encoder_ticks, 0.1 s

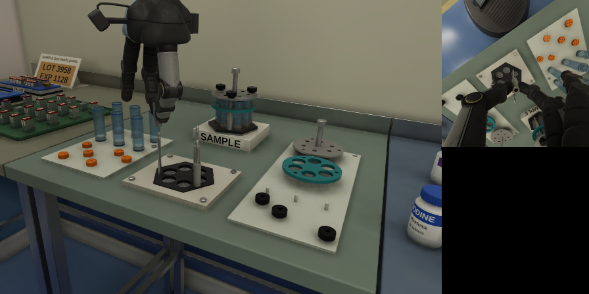R joints 30 69 -7 124 143 18 141, 404 -246 141, 5 4 -100, 75 66 6, 6, tips 0 -16 175, 30 97 176, 0 13 178, -30 97 176. Torso joints 954. Camera -119 -462 295, 91 18 -37, 21 -98 4
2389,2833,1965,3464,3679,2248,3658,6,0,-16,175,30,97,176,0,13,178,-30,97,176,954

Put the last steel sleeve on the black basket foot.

2390,2833,1964,3463,3672,2248,3664,0,0,-6,171,30,97,176,0,-3,171,-30,97,176,954
